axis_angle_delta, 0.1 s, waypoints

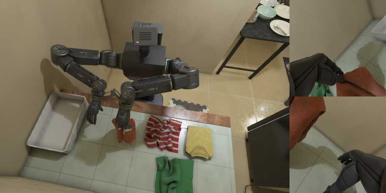R 440 -236 985, 19 -3 -98, 96 -19 19, 81, tips 15 -10 104, 18 89 104, 4 90 105, -11 90 102, -24 88 86. L 500 -63 1117, 0 0 -100, -98 18 0, 0, tips 13 -34 105, 19 -44 106, 3 -43 106, -11 -38 103, -24 -40 91. Base. Camera 747 70 1909, -46 -4 -89, -12 99 2

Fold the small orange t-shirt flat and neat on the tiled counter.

right position: 0.3 0.1 0.8; rotation: 0.97 0.22 0.10 2.5; gripper: 7.6; thumb: -0.2 0.6 0.1; index: 0.0 -0.8 0.1; middle: 0.0 -0.5 0.0; ring: 0.0 -0.6 0.0; little: 0.1 -0.3 0.2
left position: 0.1 0.0 0.3; rotation: -0.99 0.10 0.00 1.8; gripper: 0.1; thumb: 0.4 -3.4 -2.0; index: -0.3 2.1 -1.0; middle: 0.1 1.0 -0.6; ring: 0.0 -0.1 0.0; little: 0.0 -0.1 0.0
base: 0.0 0.0 0.0
